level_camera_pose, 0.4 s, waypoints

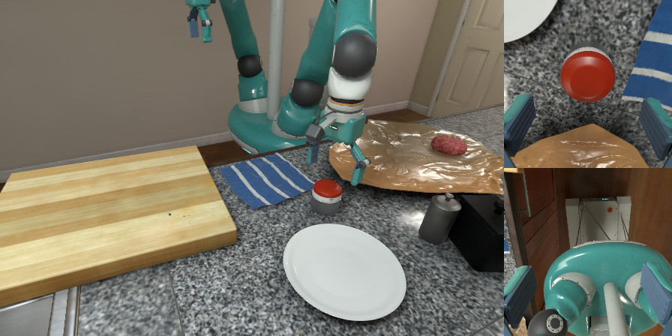R -146 131 908, 0 100 0, -47 0 88, 96. L 172 330 518, 0 100 0, -68 0 73, 96. Camera 420, 0 53 85, 100 -1 0
R463533477500600500453500588096 L543583379500600500432500573096

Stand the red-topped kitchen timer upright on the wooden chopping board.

L542584379500600500431500573092
